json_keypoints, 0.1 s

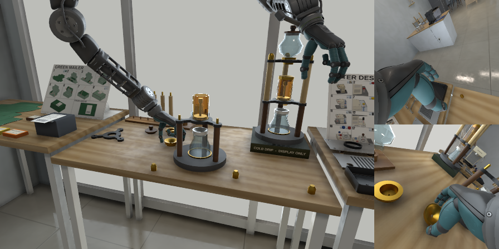R -7 80 762, 1 3 -100, 50 87 3, 68, tips 15 5 124, 24 88 126, 7 87 126, -10 40 66. L 449 327 1074, 0 -1 -100, -100 1 0, 69, tips 15 -5 125, 24 -89 126, 6 -89 125, -10 -40 66. Base. Camera 859 -290 1146, -84 44 -32, 46 89 1
{"right": {"points": [-8.6, 77.0, 882.0, -28.8, 42.5, 760.7, 14.7, 118.4, 763.4], "thumb": [15.3, 5.3, 124.5], "index": [23.9, 88.3, 125.5], "middle": [6.7, 87.5, 125.6], "ring": [-9.9, 40.4, 66.1]}, "left": {"points": [449.7, 327.9, 1193.6, 404.8, 327.4, 1073.7, 494.2, 326.9, 1073.5], "thumb": [15.0, -4.7, 124.6], "index": [24.1, -89.3, 125.7], "middle": [6.3, -88.9, 125.3], "ring": [-9.9, -40.3, 66.0]}, "base": [0.0, 0.0, 0.000]}

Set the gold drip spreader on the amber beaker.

{"right": {"points": [-8.2, 76.8, 879.6, -26.7, 45.3, 758.5, 13.3, 115.0, 760.9], "thumb": [15.3, 9.3, 124.5], "index": [23.9, 84.3, 125.5], "middle": [6.7, 82.5, 125.6], "ring": [-9.9, 40.4, 66.4]}, "left": {"points": [449.9, 327.5, 1193.6, 405.0, 326.9, 1073.6, 494.3, 326.4, 1073.5], "thumb": [15.1, -4.8, 124.6], "index": [24.0, -89.7, 125.6], "middle": [6.3, -89.4, 125.3], "ring": [-9.9, -40.3, 66.1]}, "base": [0.1, 0.1, 0.000]}
